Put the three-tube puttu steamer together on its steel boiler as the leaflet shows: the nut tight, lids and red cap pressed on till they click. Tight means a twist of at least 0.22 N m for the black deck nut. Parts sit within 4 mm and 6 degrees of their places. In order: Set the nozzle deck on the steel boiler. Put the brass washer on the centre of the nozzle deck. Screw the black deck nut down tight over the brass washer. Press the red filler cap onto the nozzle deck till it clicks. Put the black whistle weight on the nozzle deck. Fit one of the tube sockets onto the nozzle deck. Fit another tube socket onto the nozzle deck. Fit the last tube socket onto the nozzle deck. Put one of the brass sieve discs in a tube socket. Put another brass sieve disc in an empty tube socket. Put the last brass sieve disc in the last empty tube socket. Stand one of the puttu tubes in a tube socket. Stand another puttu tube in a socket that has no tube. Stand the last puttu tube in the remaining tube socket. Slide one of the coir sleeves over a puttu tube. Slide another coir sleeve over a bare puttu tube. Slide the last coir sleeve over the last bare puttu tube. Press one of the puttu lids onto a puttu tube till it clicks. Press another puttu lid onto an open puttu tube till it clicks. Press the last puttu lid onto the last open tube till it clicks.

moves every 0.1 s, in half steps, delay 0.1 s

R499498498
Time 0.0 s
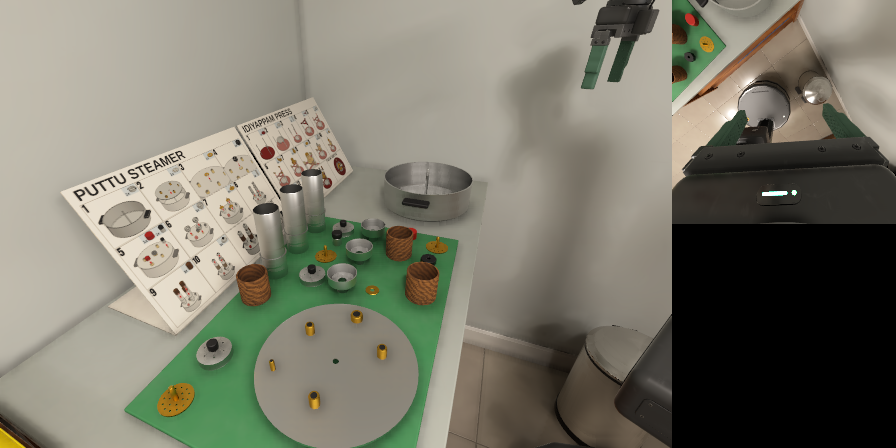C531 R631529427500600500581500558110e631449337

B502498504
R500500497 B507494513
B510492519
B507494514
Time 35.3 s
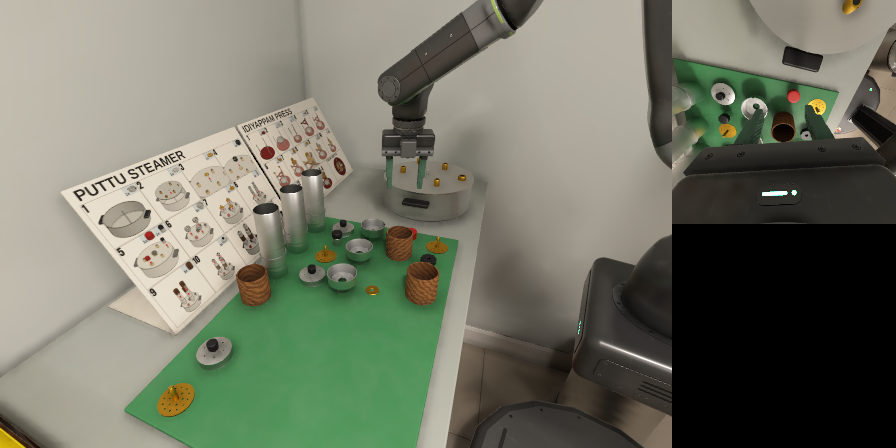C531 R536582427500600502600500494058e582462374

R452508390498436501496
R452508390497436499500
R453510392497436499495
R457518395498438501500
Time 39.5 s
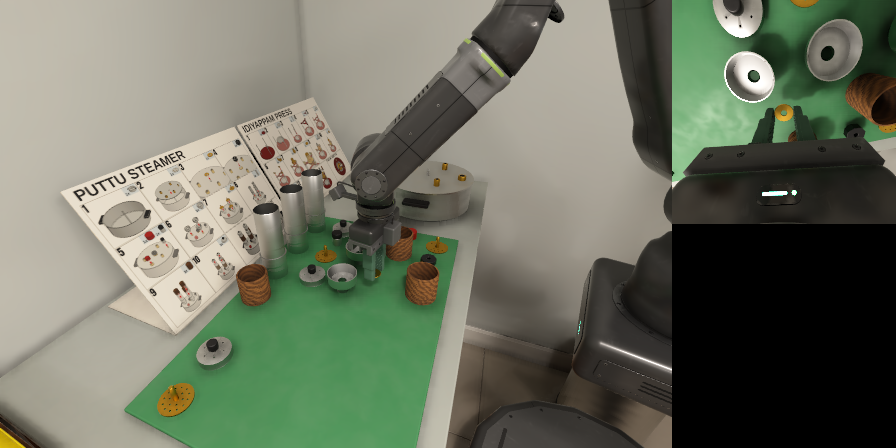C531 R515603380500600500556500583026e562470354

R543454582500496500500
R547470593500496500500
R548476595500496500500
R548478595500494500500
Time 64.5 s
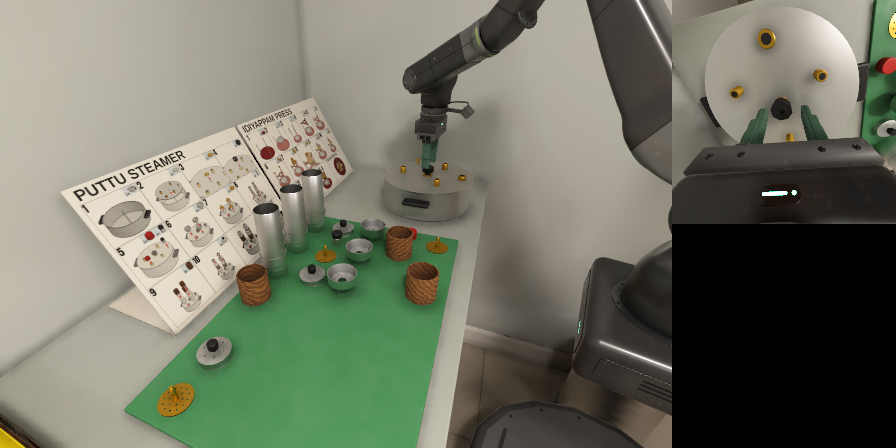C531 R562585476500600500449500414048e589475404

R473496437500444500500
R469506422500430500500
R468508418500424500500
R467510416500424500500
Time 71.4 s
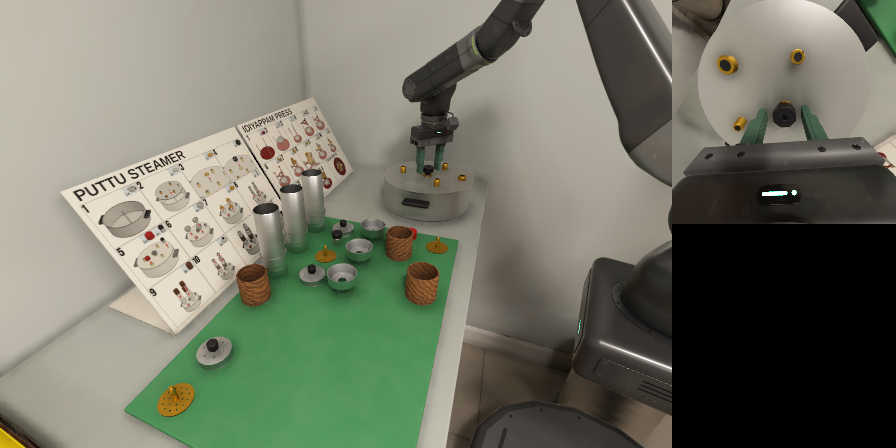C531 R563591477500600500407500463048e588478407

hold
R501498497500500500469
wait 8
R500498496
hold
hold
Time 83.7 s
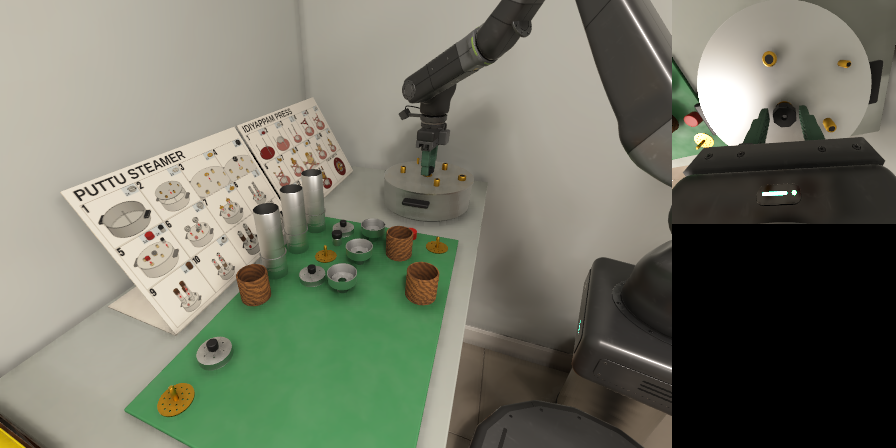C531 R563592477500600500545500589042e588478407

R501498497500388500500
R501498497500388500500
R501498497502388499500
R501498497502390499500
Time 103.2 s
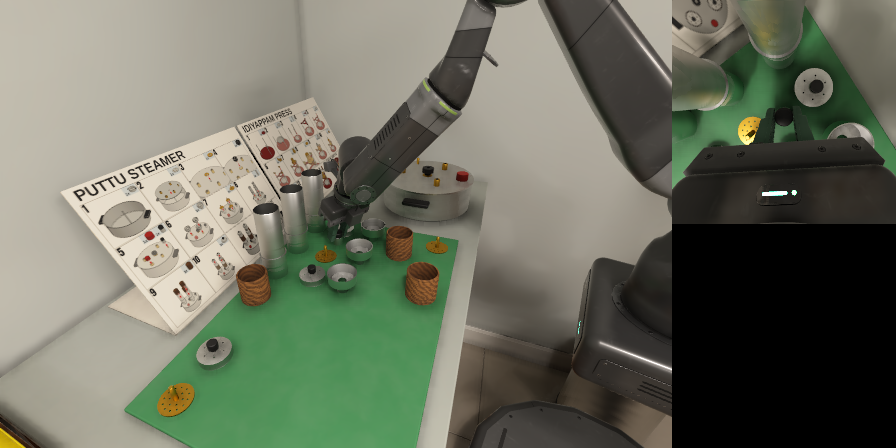C531 R496610422478593530580500560024e555482372

R522416524500496500500
R538424543500492500500
R551444559500488500500
R558466572500486500500
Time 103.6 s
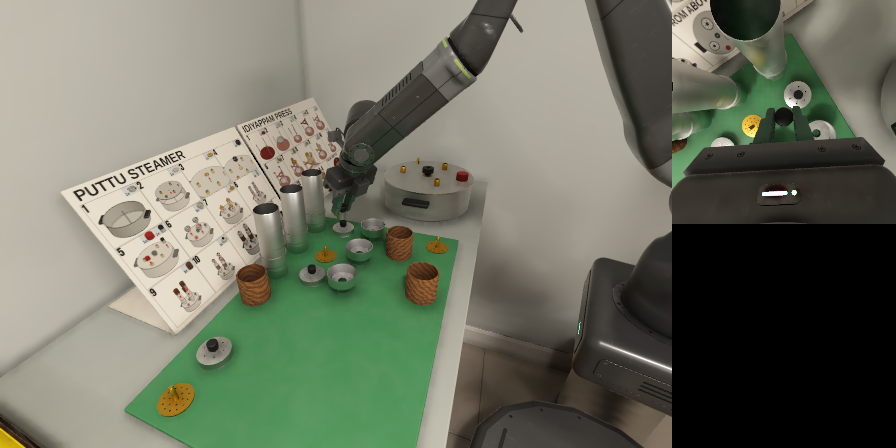C531 R500592428476593529578500563024e565472371

R562478577502486499500
R565484578502486499500
R565486578500486500500
R566488580500486500500
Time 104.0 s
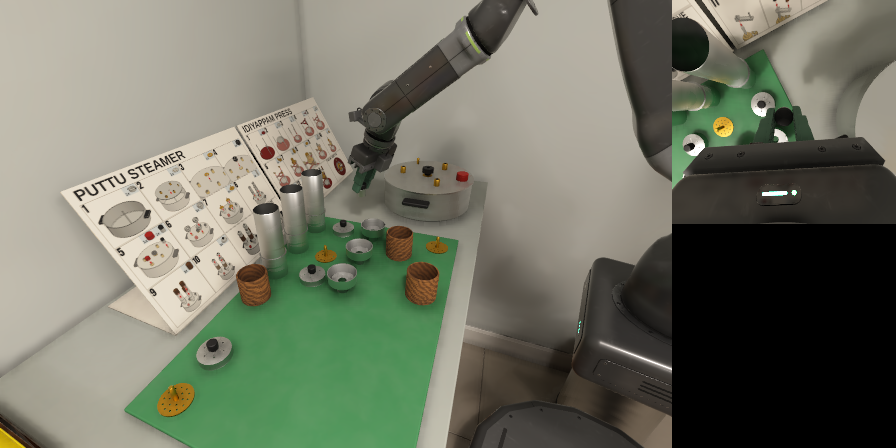C531 R512587442474593527571500570024e574469379

R565488578500486500500
R565486578500486500500
R565486578502484499500
R565486578502484499500
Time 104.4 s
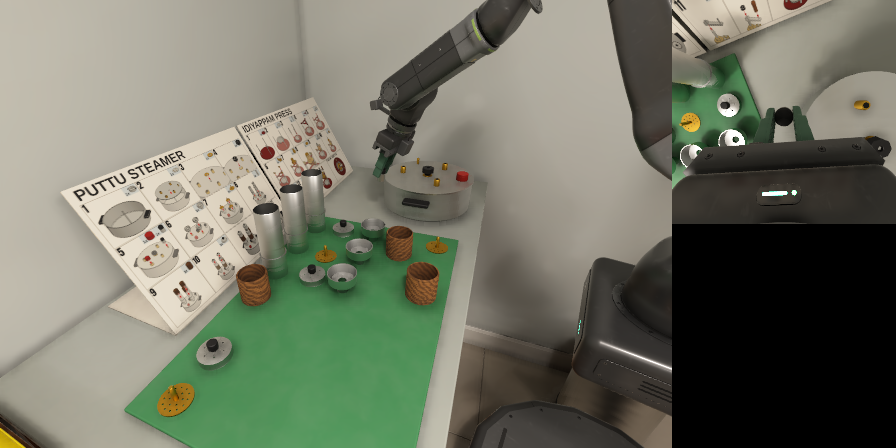C531 R528584462470593523562501578024e582469389

R564486576502486499500
R564486576500486500500
R566488575500486500500
R564488576500486500500
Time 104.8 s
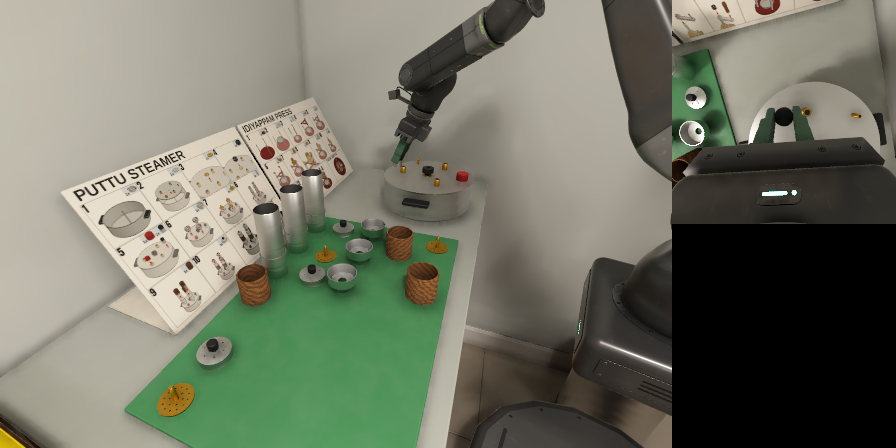C531 R542581480468593520553500585024e589471399

R563486574502486499500
R556488566502488499500
R547490555500490500500
R532498537500492500500
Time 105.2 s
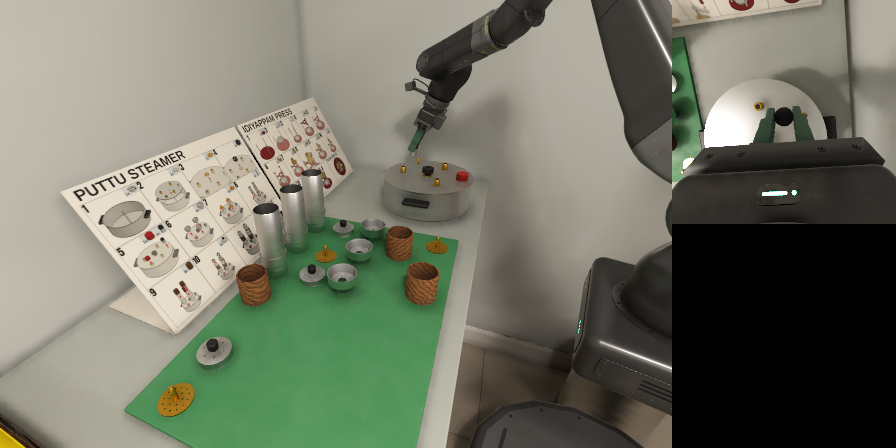C531 R555579496466593516543500590024e596476409

R519504521
R509502507502498499500
hold
hold
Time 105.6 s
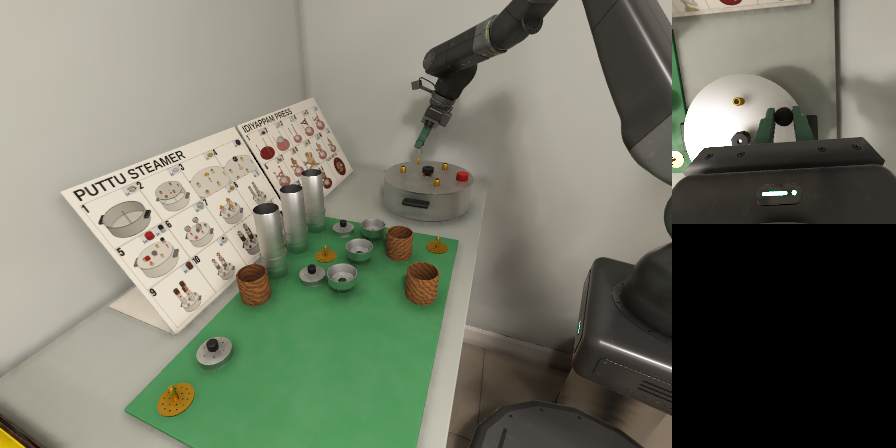C531 R560580502466593515540500592024e598479414

R499498496
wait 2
R500498496
R498498494
hold
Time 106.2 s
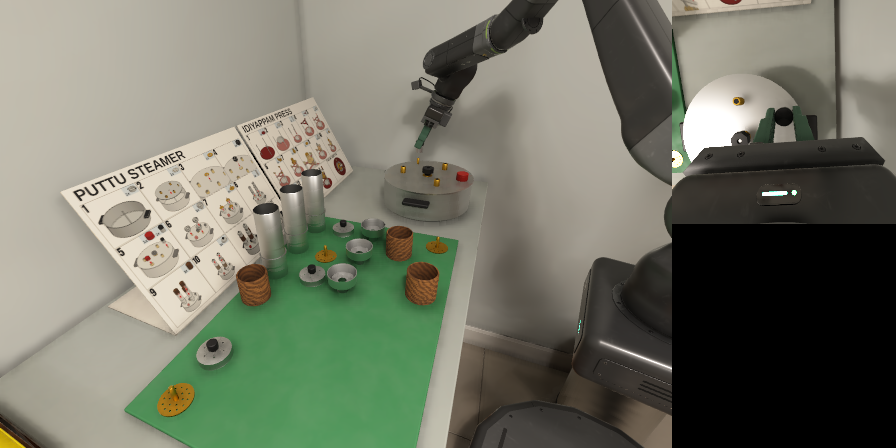C531 R560580502466593515540500592024e598479414

hold
hold
R501510497
R499522498
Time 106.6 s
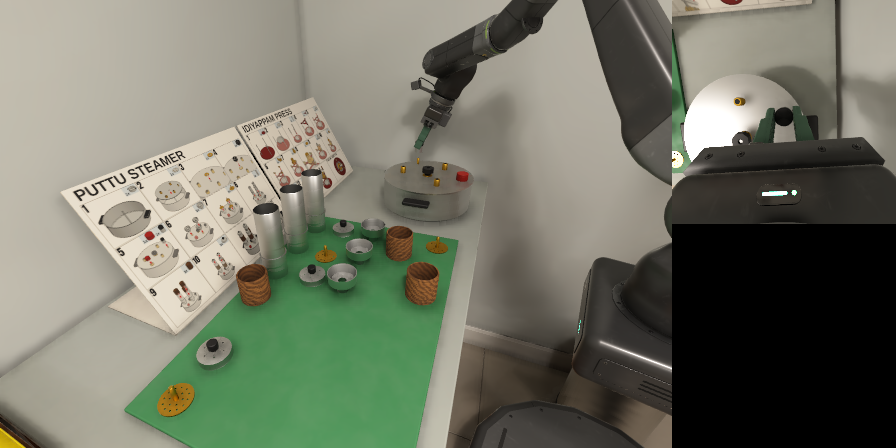C531 R560580502466593515540500592024e598479414

R499524498
R499520498500500500500
R499520498
R499520498
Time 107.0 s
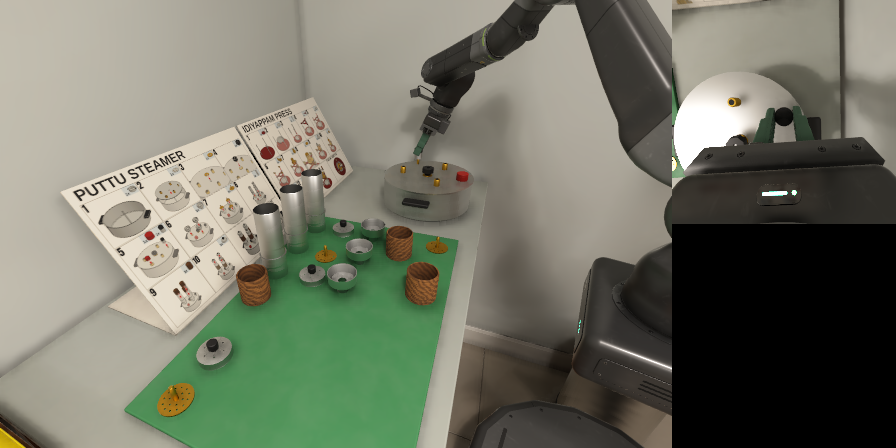C531 R560586502466593515540500592024e597481415

R499518498
R499514498
R499508498
hold
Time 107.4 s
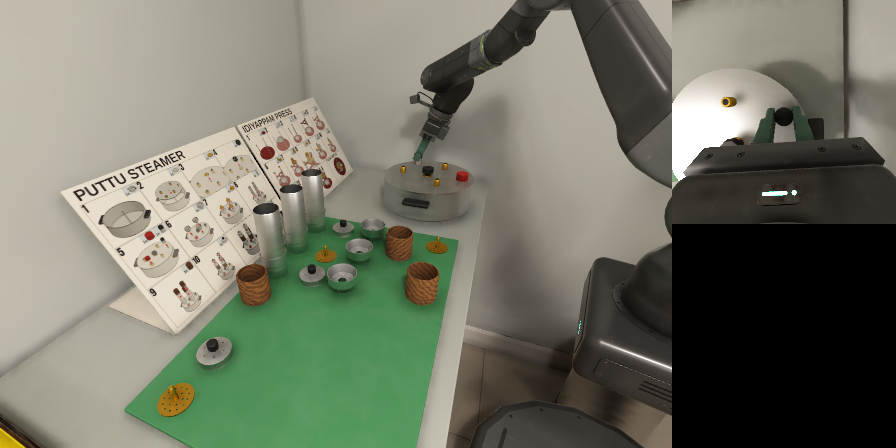C531 R560590502466593515540500592024e596483417

hold
R499500498500500500516
hold
hold
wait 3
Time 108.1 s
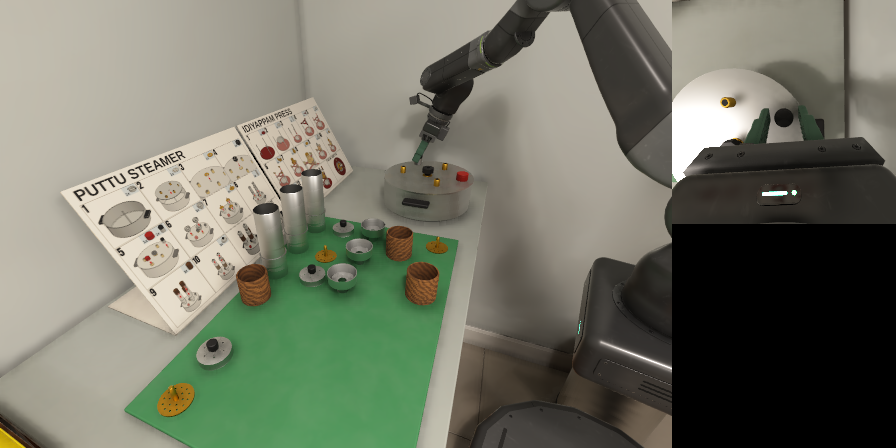C531 R560590502466593515540500592040e596484417

R501484497
R501464497
R500446494
R495438487
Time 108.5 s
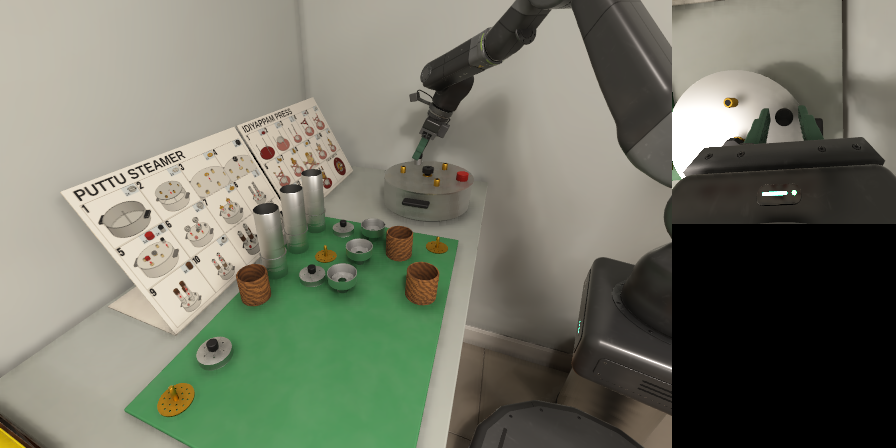C531 R560587502466593515540500592040e597482416

R487448473499500496504
R477474453497500493500
R466498434496500491508
R458514420496500491500
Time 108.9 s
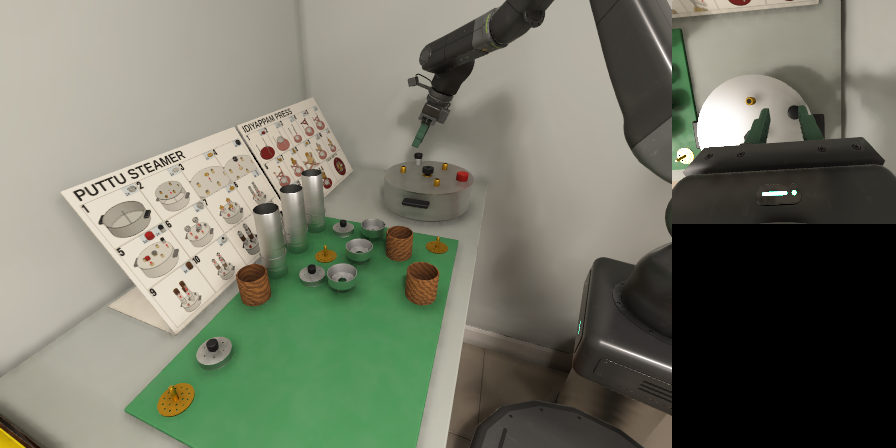C531 R557577496468594514540500592040e596476409

R454520411496500489505
R453522409496500489500
R453524409494500490505
R453522409493500488500
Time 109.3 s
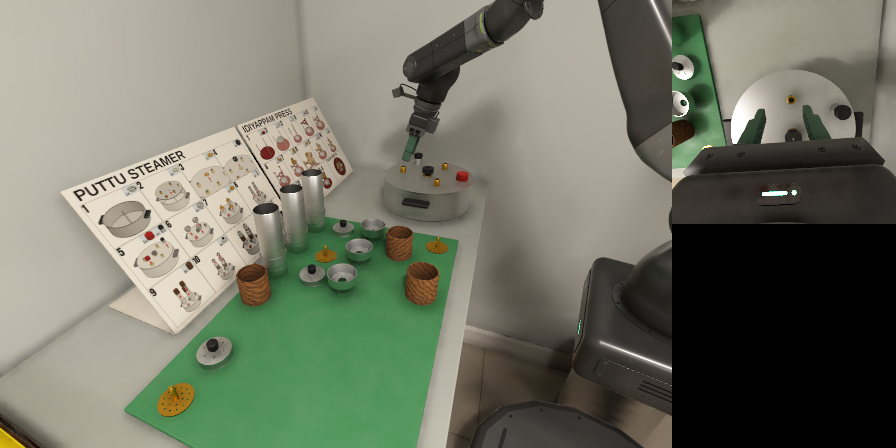C531 R548580480475596511540499592053e590472400

R452522409495500487504
R452522409496500489500
R453522409494500490505
R455522408494500490500
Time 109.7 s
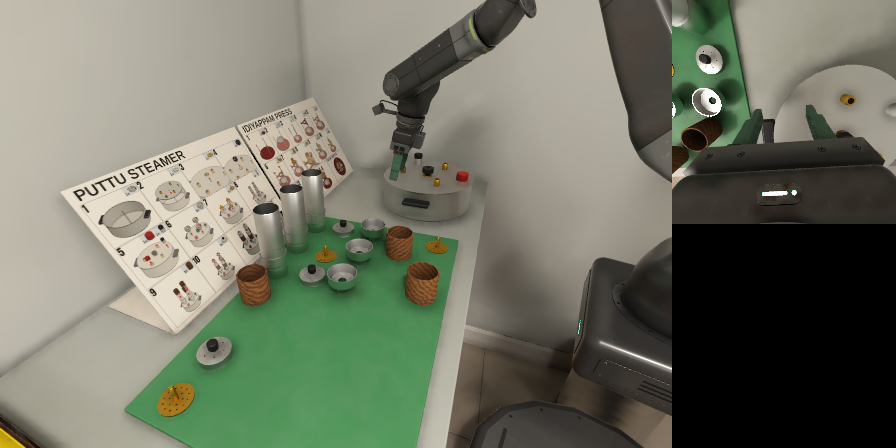C531 R536587458485599507540500592062e582470392

R453524409496498489505
R454522411496498489500
R458522415494500490503
R463518427494500491500
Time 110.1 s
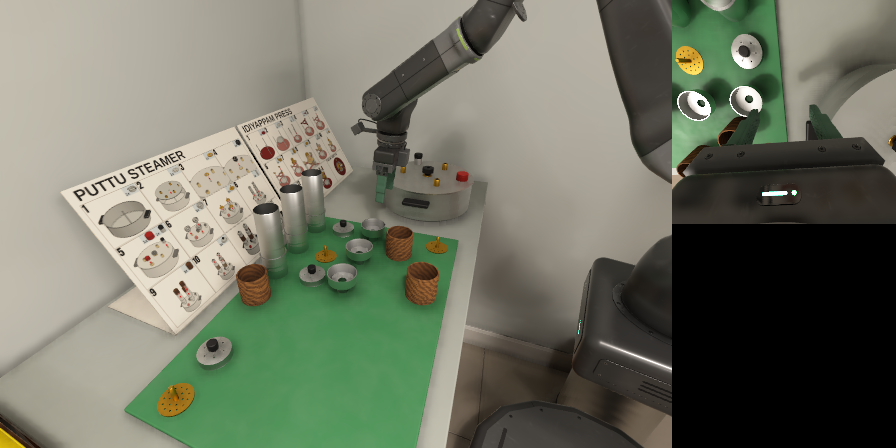C531 R526592438494600503539499592072e573471383

R471516443497500493500
R482516464498500494500
R493512481
R498506494
